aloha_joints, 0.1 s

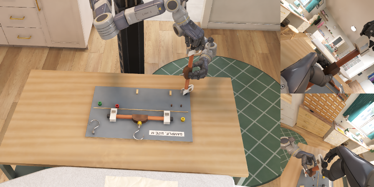R joints 5 103 -73 72 83 -77 22, 517 81 346, 0 0 -100, 68 73 0, 26, tips 15 26 124, 24 67 125, 6 68 125, -10 40 61, -22 40 55. L joints 62 14 -55 89 99 -54 7, 521 82 173, 9 -100 0, -100 -9 -2, 16, tips 15 -30 124, 23 -61 125, 5 -61 125, -10 -43 55, -22 -42 50. Torso joints 588. Base. Camera 1444 -514 1266, -61 22 -76, 34 94 0
[1.075, 0.241, -0.958, 1.546, 1.722, -0.947, 0.115, 0.17, 0.015, -0.030, 0.124, 0.023, -0.061, 0.125, 0.005, -0.061, 0.125, -0.010, -0.043, 0.055, -0.022, -0.042, 0.050, 0.087, 1.795, -1.267, 1.252, 1.447, -1.349, 0.382, 0.27, 0.015, 0.026, 0.124, 0.024, 0.067, 0.125, 0.006, 0.068, 0.125, -0.010, 0.040, 0.061, -0.022, 0.040, 0.055, 0.588, 0.000, 0.000, 0.000]

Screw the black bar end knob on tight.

[0.920, 0.480, -0.929, 1.309, 1.960, -1.133, 0.026, 0.02, 0.018, -0.058, 0.113, 0.022, -0.050, 0.121, 0.005, -0.045, 0.117, -0.010, -0.044, 0.055, -0.021, -0.042, 0.050, 0.061, 1.715, -1.152, 1.082, 1.628, -1.396, -0.212, 0.29, 0.015, 0.025, 0.124, 0.024, 0.068, 0.125, 0.006, 0.068, 0.125, -0.010, 0.040, 0.063, -0.022, 0.040, 0.057, 0.588, 0.000, 0.000, 0.000]
